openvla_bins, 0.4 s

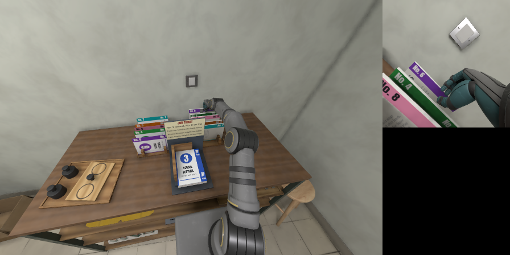R 99 -128 896, -5 47 88, -16 -87 46, 12, tips 12 27 104, 18 52 105, 3 52 105. Base. Camera 695, 0 -74 -67

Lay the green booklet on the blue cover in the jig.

128 130 131 124 128 128 38 128 128 128 128 128 128 128 128 128 128 128 128
